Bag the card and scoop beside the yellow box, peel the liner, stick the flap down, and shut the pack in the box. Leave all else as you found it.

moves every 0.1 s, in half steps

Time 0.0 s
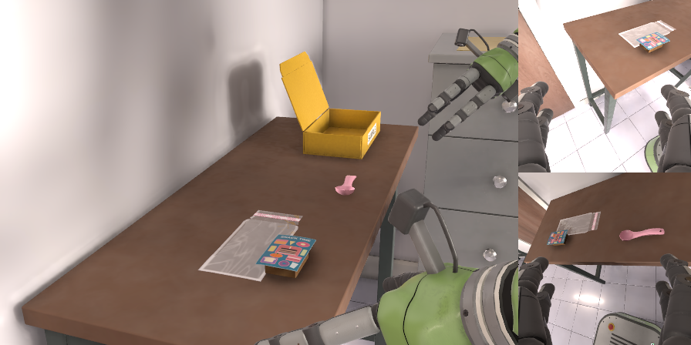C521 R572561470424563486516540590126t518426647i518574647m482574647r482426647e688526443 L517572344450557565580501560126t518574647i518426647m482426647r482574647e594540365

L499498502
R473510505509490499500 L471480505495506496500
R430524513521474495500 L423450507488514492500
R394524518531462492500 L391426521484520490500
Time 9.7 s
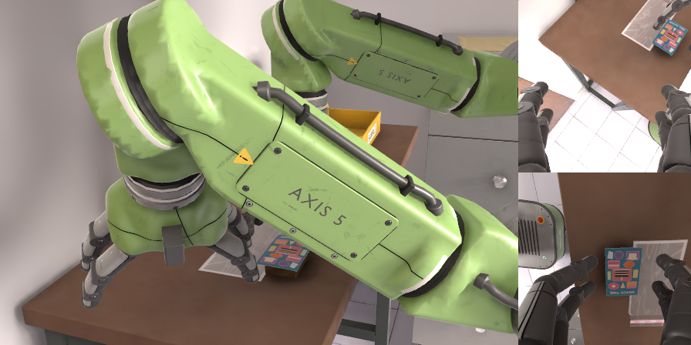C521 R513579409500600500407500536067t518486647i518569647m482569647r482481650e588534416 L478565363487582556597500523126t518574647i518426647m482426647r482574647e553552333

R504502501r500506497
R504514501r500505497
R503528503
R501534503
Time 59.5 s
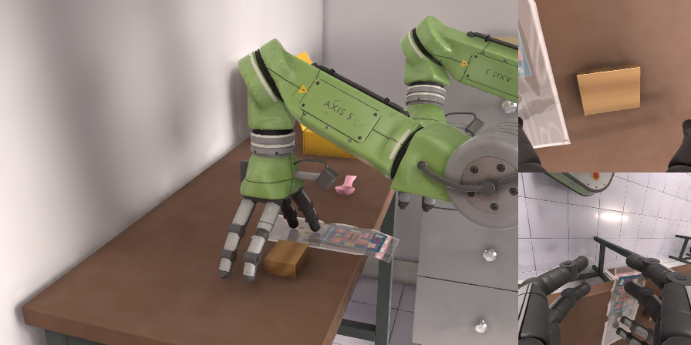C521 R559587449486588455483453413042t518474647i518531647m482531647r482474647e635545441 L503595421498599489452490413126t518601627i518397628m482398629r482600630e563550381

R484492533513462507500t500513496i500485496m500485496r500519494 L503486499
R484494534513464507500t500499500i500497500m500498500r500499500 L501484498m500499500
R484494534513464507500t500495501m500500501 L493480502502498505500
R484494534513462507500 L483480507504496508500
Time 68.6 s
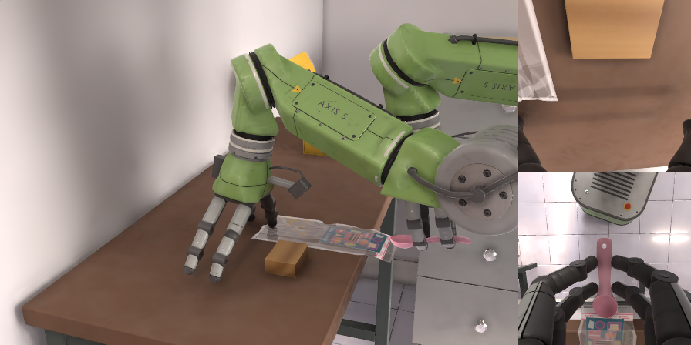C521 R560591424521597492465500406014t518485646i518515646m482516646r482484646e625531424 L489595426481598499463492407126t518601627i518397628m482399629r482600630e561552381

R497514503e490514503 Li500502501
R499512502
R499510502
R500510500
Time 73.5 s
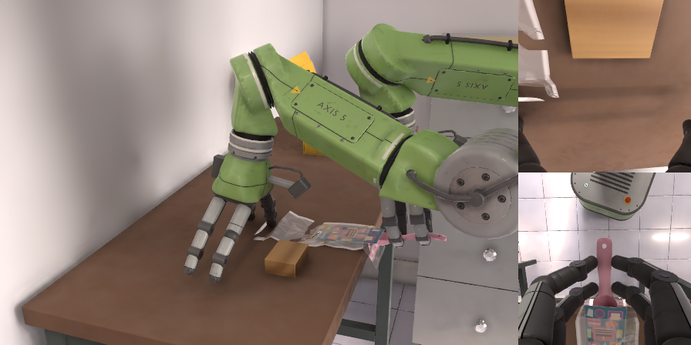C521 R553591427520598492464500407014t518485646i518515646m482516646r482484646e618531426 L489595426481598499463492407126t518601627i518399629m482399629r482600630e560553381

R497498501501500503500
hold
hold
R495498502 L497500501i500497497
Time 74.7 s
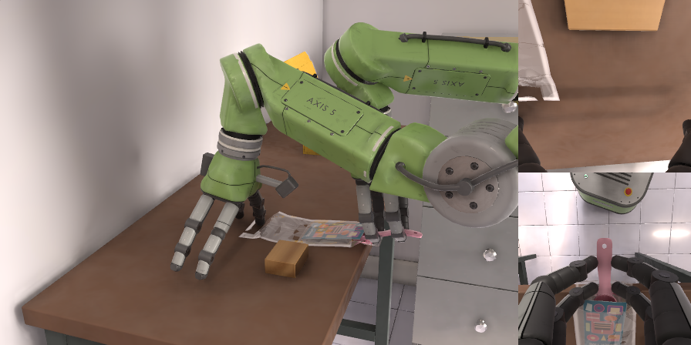C521 R545591431519598493465500406013t518486646i518515646m482516646r482484646e610529427 L484595428479598500463492407126t518601627i518398629m482399629r482600630e558550383

R487500508 L492498506
R492498506 L495500502499500502500i500497497
hold
hold
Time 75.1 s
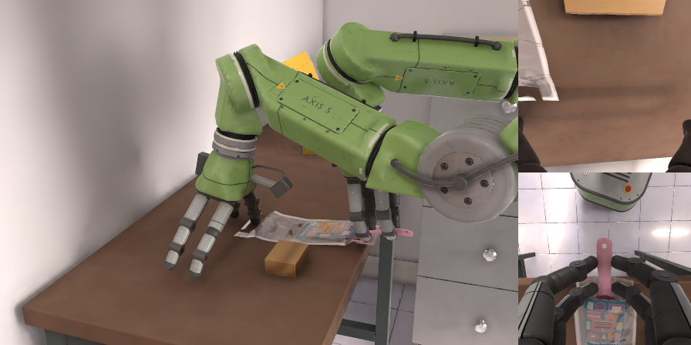C521 R543591432518598493465500407013t518485646i518515646m482516646r482484646e608528428 L482595429478598500463492407126t518601627i518398628m482399629r482600630e557549383

L504498499499500502500i500497497
hold
hold
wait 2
R495500502 L497498503499500502500
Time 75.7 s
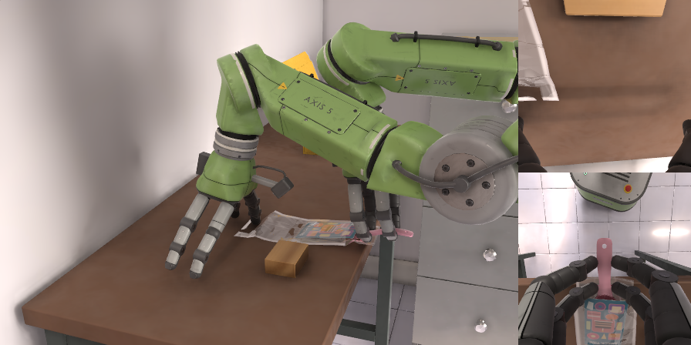C521 R543591432518598493465500407013t518485646i518515646m482516646r482484646e608528428 L482595428478597500463492407126t518601627i518398628m482399629r482600630e557550383

R487500506501500503500 L490498505
R482500509 L485498505501500504500
R482498509501500503500 L485498505
R482498509501500503500 L487498506501500504500
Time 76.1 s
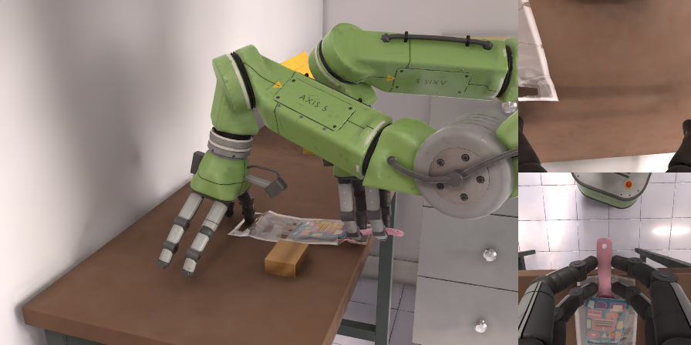C521 R539591433517598493465500406013t518485646i518515646m482516646r482484646e605527429 L479595430476597501463492407126t518601627i518397628m482399629r482600630e556548384

R482500509501500504500 L487498506
R482500509 L487498506501500504500
R485498507501500503500 L490498505
R492498504501500503500 L493498502
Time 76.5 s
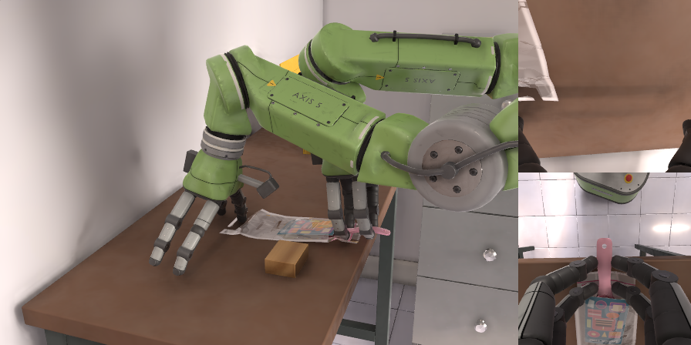C521 R535591435516599494465500407013t518485646i518515646m482516646r482484646e602526429 L476595431474597502463492407126t518601627i518397628m482399629r482600630e554547385

R497498501
L503498499499500502500
Li500498498
hold
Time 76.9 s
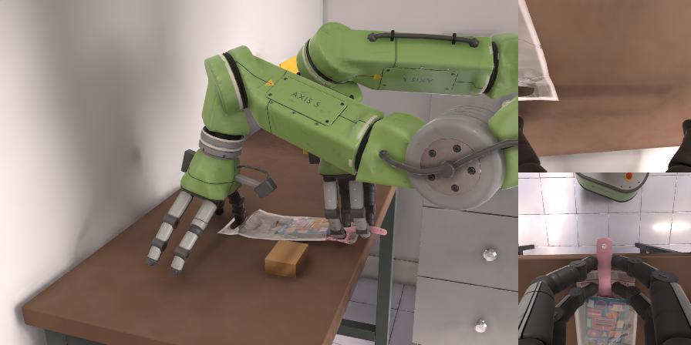C521 R534591435515599494465500407013t518485646i518515646m482516646r482484646e602526430 L476595431474596502463492407126t518601627i518397628m482399629r482600630e554546385

R504498499
hold
R499498502 L499498502
R492500506501500503500 L495498502
R487500506 L492498504499500502500
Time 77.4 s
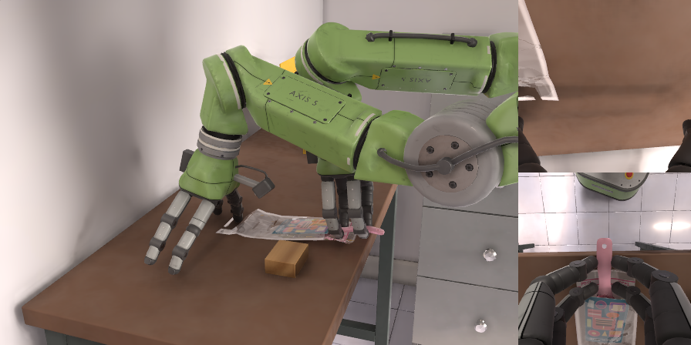C521 R533592436514599495465500406013t518485646i518515646m482516646r482484646e601525430 L475595431474596502463492407126t518601627i518397628m482399629r482600630e553546385

R485500505501500503500 L492498506
R487500506501500504500 L492498506
R490500505502500507500 L490498503499500502500
R492500504504500508500 L490498503
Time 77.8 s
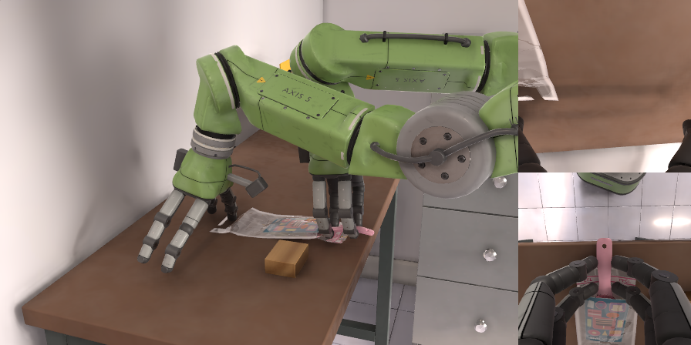C521 R529592437511599496464500407013t518485646i518515646m482516646r482484646e599525430 L472595432473596502463491407126t518601627i518397628m482399629r482600630e552544386

R494500504504500508500 L492498504501500503500
R494502504504500508500 L492498504
R494504504502500507500 L490498505
R492502504501500509500 L490498505499500502500i500499499
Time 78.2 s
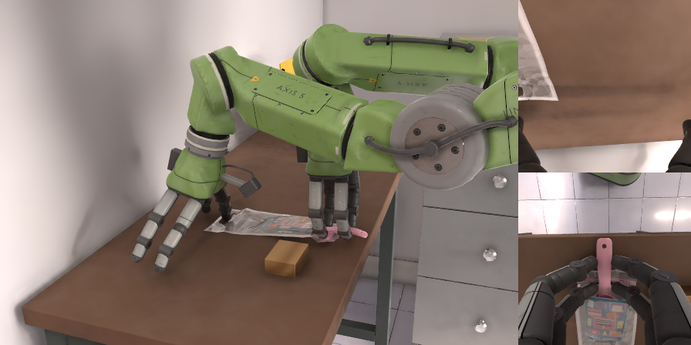C521 R527593438506600498465500406013t518485646i518515646m482516646r482484646e600527430 L470595434473596503463492407126t518601627i518397628m482399629r482600630e550542387

R492502504503500510500 L492498504
R497502503504500508500 L497498503499500502500
R500500500504500508500
R503500499502500507500
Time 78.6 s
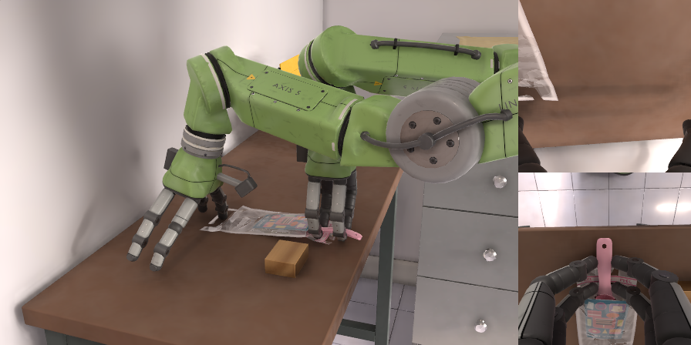C521 R526593438500600500465500406013t518485646i518515646m482516646r482484646e602530429 L468595434472596503463492407126t518601627i518397628m482399629r482600630e549540387

L503498499499500502500i500500499
Li500501500
Li500500499
hold
Li500497498
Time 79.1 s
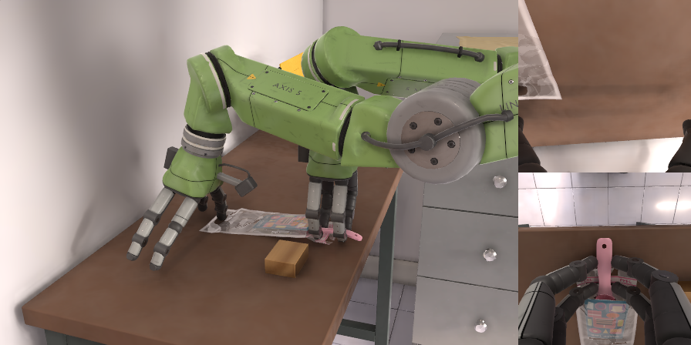C521 R526593438499600500465500406013t518485646i518515646m482516646r482484646e603531429 L468595434472596503463492407126t518601627i518400630m482399629r482600630e549540387

Rt500503499i500496498m500494498r500506498
Rt500498500i500501499m500499499r500501499 Li500497497
R504498501t500492500i500507500m500506500r500494500 L504498501i500499499
Rt500490500i500510501m500509500r500491500
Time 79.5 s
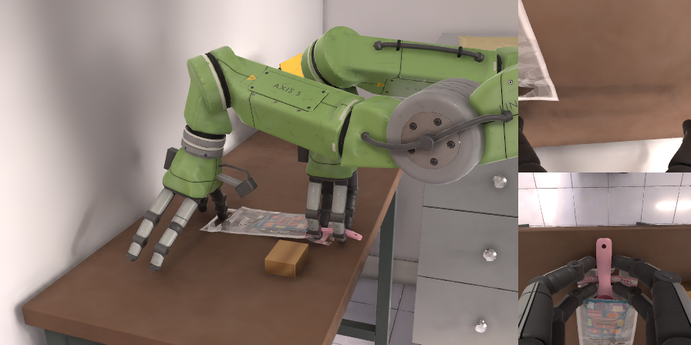C521 R526593438499600500465500406022t518481646i518518645m482518646r482481646e603531429 L468595434472596503463492407126t518601627i518397628m482399629r482600630e549540387

Rt500492501m500509501r500491501
Rm500505501r500495501 Li500499499
Rm500503501
Rr500499500
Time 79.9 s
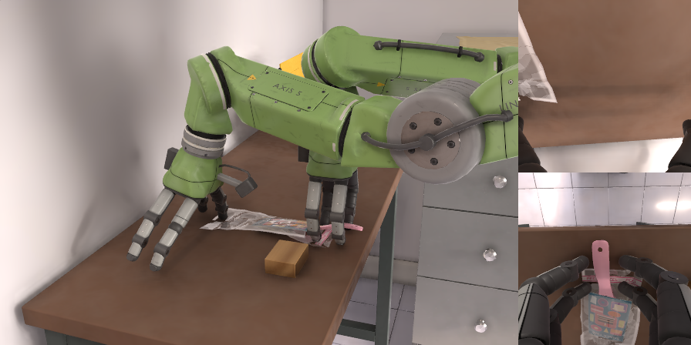C521 R526593438499600500465500406034t518475647i518525646m482524647r482475647e603531429 L468595434472596503463492407126t518601627i518397628m482399629r482600630e549540387

hold
hold
R507486498 Li500501500
R510474497
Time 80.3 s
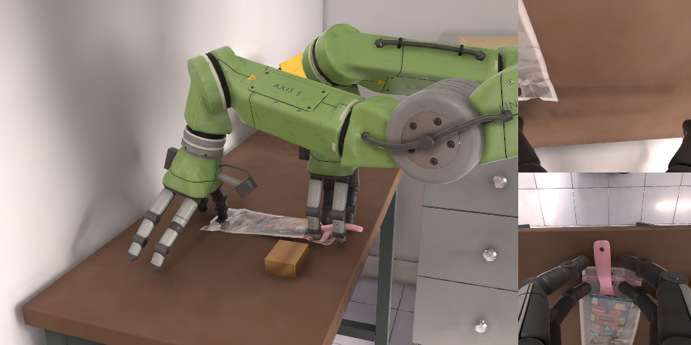C521 R526592438499600500465500406034t518475647i518525646m482525647r482475647e604531429 L468595434472596503463492407126t518601627i518398629m482399629r482600630e549540387

R512472496499506504500
R517480495500512506500 Li500498499
R518488496499522510500
R518494496495528513500 Li500498498
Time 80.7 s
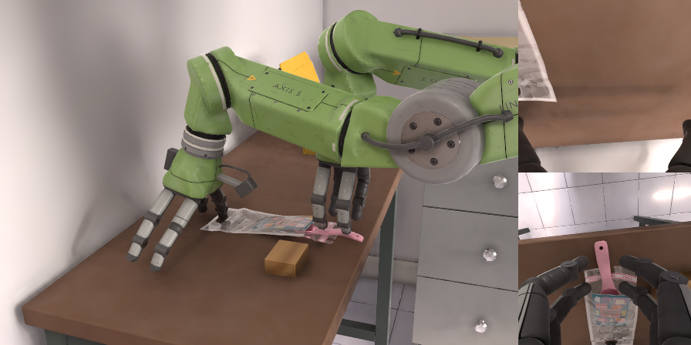C521 R529588437494600500454497411034t518475647i518525646m482525647r482475647e608533428 L468595434472596503463492407126t518601627i518396627m482399629r482600630e549540387

R518498496495532515500e539536499 Le499494504
R519498494497534516500 Li500501501
R519500494497534516500
R519500494497534516500
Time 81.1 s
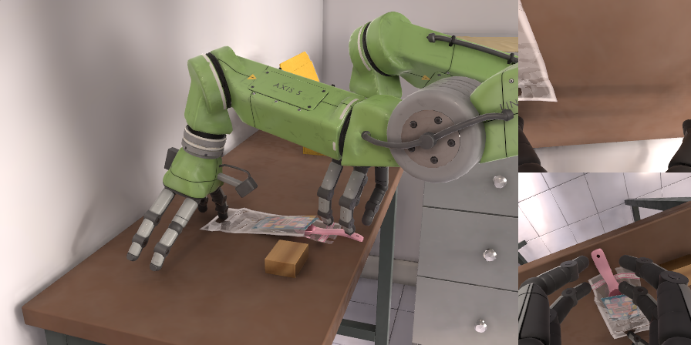C521 R532588436482598500435488425034t518475647i518525646m482525647r482475647e618540428 L468595434472596503463492407126t518601627i518396628m482399629r482600630e549540387

R519500494497532516500
R519500494497532516500 Li500502501
R519500494495534515500
R519500494495534515500
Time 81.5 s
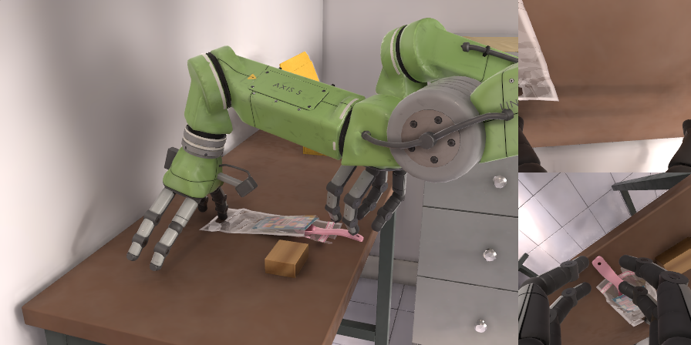C521 R535588435471596502421478443034t518475647i518525646m482525647r482475647e627546426 L468595434472596503463492407126t518601627i518398629m482399629r482600630e549540387

R517500493497532514500
R517502493497532514500
R517500493497532516500
R519502494497534516500
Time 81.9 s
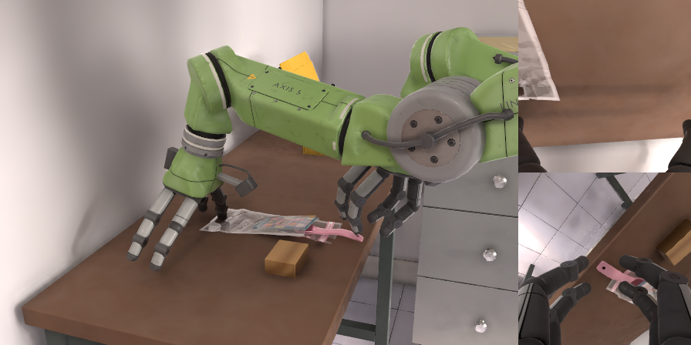C521 R538588434462592508413467463034t518475647i518525646m482525647r482475647e635550424 L468595434472596503463492407126t518601627i518399629m482399629r482600630e549540387

R517500493497534516500
R517500493497532516500 Li500499499
R517500493497532516500
R517500493497530516500
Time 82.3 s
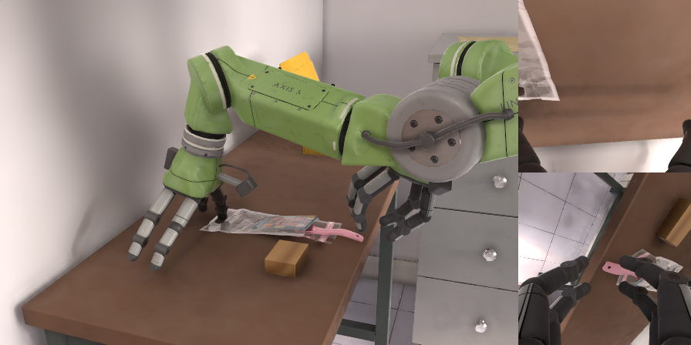C521 R541588432455588516411457486034t518475647i518525646m482525647r482475647e643554422 L468595434472596503463492407126t518601627i518398629m482399629r482600630e549540387

R512500496499520510500
Li500499499
hold
hold
hold
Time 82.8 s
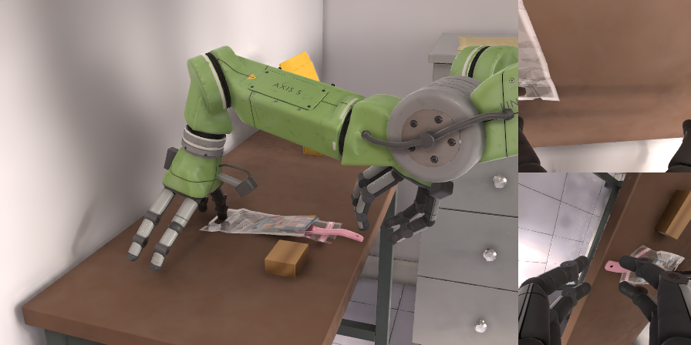C521 R542589432453587518412454491034t518475647i518525646m482525647r482475647e646555421 L468595434472596503463492407126t518601627i518398629m482399629r482600630e549540387

Rt500501500r500501500
Rt500511502i500497502m500497502r500503502 Li500498499
Rt500531501i500494506m500496506r500505506
Rt500549493i500488508m500489507r500511507
Rt500551484i500485506m500484505r500516505
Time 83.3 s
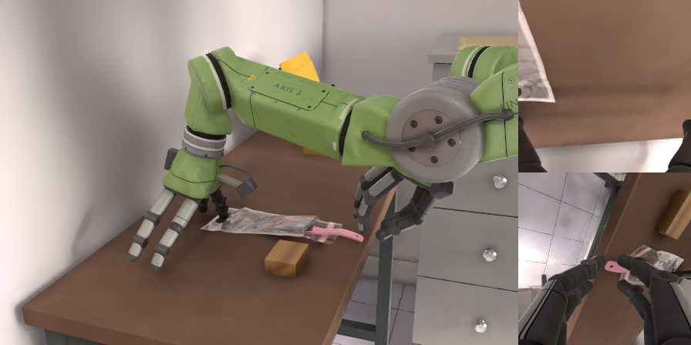C521 R542589432453587518412454491012t518495649i518523651m482524651r482477651e646555421 L468595434472596503463492407126t518601627i518395627m482399629r482600630e549540387

Rt500535484i500488503m500488503r500512503 Li500502501
Rt500522487i500486500
Rt500515490i500490500m500496500r500505500 Li500503501
Rt498510492i500482496m500495497r500505497
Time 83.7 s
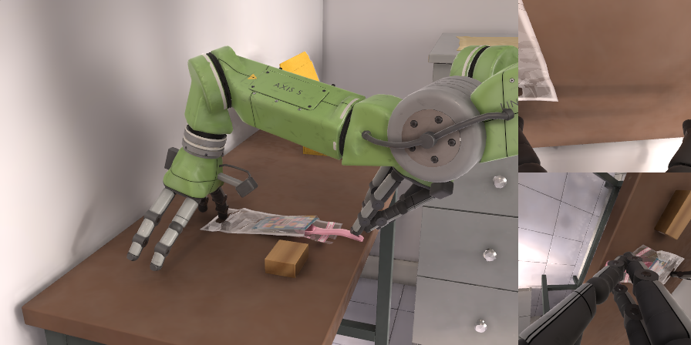C521 R542588432453587518412454491000t518521645i518531658m482511656r482490655e646555421 L468595434472596503463492407126t518601627i518398629m482399629r482600630e549540387

Rt492499497i500476484m500493485r500506486 Li500501500
Rt486486501i500478465m500497467r500502468
Rt485483500i500484456m500501458r500496459 Li500497498
Rt491484501i500490465m500504469r500495466 Li500497497
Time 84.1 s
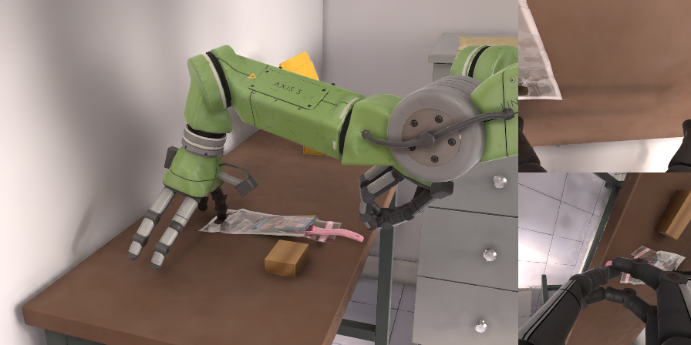C521 R542589432453587518412454491000t505508646i518511630m482506627r482494627e646555421 L468595434472596503463492407126t518601627i518400630m482399629r482600630e549540387

Rt495490500i500502483r500497484 Li500497497
Ri500504496m500505497r500497497 Li500498498
Ri500502497m500503496r500498497 Li500497497
R502502501t499499501i500500496
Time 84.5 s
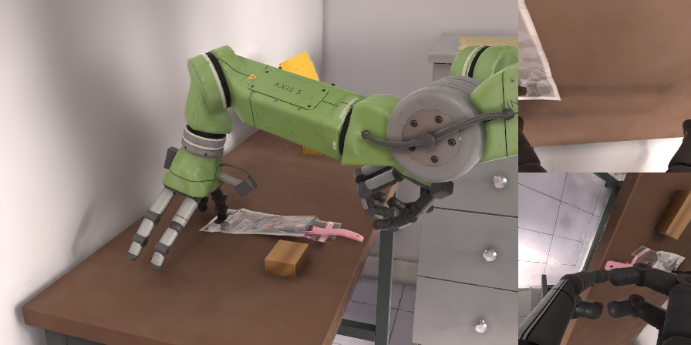C521 R542589432453587518412454491000t500498646i518513612m482511611r482489611e646555421 L468595434472596503463492407126t518601627i518399630m482399629r482600630e549540387

R499512502t500501501m500500497 Li500496497
R494522504t500498502
R491522507t500500501 Li500497497
R489514507t500502500i500499499
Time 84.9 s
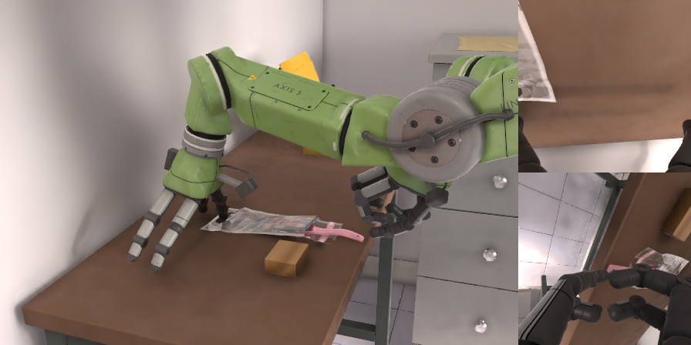C521 R541592433454587518411454491000t500497648i518512609m482511609r482489608e645556421 L468595434472596503463492407126t518601627i518396627m482399629r482600630e549540387

R489506507
R487502506
R487498506 Li500498498
R485498505
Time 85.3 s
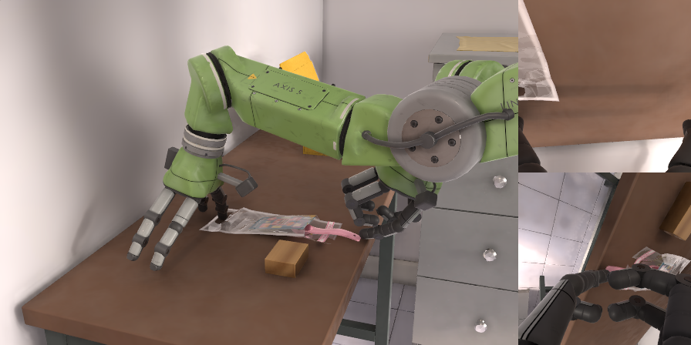C521 R538593434454587518411454491000t500500647i518511609m482511609r482489608e642555422 L468595434472596503463492407126t518601627i518398629m482399629r482600630e549540387

R485498505
R487500506
R487498506
R487500506
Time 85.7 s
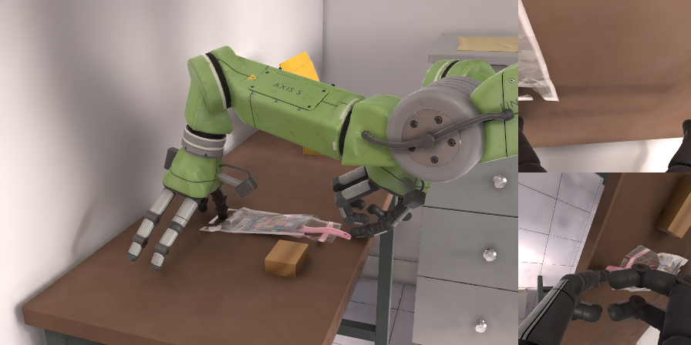C521 R535593435453587518411454491000t500500647i518511609m482511609r482489608e639554422 L468595434472596503463492407126t518601627i518398628m482399629r482600630e549540387

R485498505
R487498506
R492498504
hold
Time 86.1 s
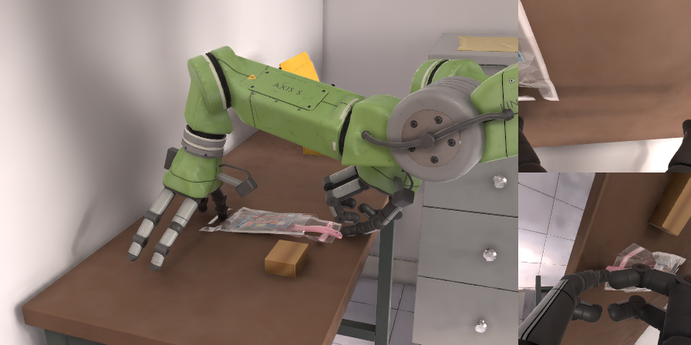C521 R531593437454587518411454491000t500500647i518511608m482511609r482489608e637554423 L468595434472596503463492407126t518601627i518397628m482399629r482600630e549540387

hold
hold
R495498502
R487498506
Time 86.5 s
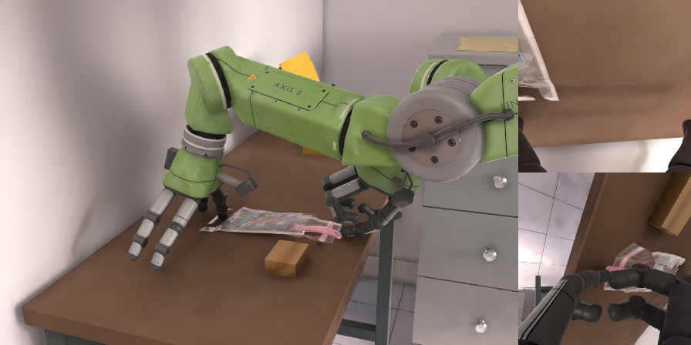C521 R531593437453587518412454491000t500500647i518511608m482511609r482489608e636553423 L468595434472596503463492407126t518601627i518398628m482399629r482600630e549540387

R485498507
R485500507
R485498507
R487498508
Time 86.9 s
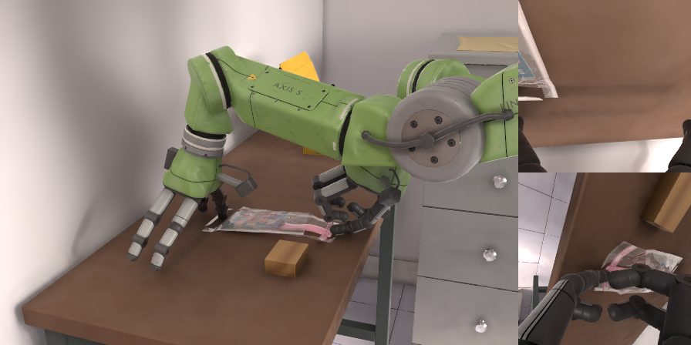C521 R527593438454587518411454491000t500500647i518511608m482511609r482489608e633552423 L468595434472596503463492407126t518601627i518397628m482399629r482600630e549540387

R492498504
R497498501
hold
hold
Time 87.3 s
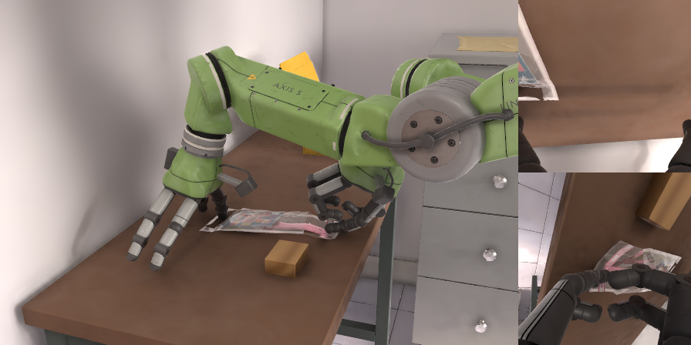C521 R526593439453587518412454491000t500500647i518511608m482511609r482489608e631552423 L468595434472596503463492407126t518601627i518397628m482399629r482600630e549540387

hold
R497500501
R492500504
R487500506
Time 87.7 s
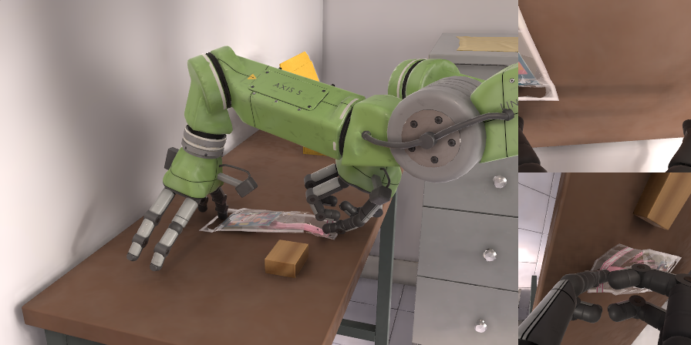C521 R525593440454587518411454491000t500500647i518511608m482511609r482489608e630551424 L468595434472596503463492407126t518601627i518397628m482399629r482600630e549540387

R487498506
R487496506
R490498505
hold
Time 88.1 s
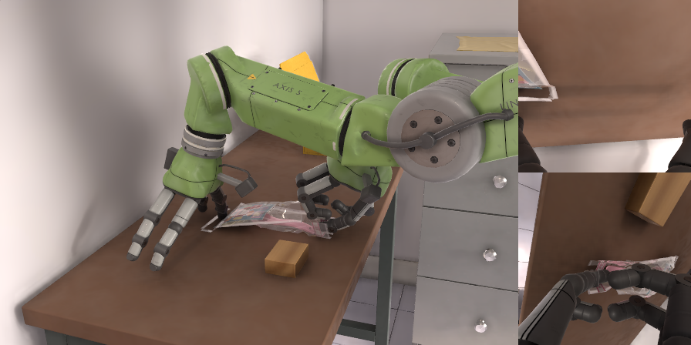C521 R522593441453587518411454491000t500500647i518511608m482511609r482489608e627550424 L468595434472596503463492407126t518601627i518397628m482399629r482600630e549540387

Li500499499
R502498501t501500499
hold
hold
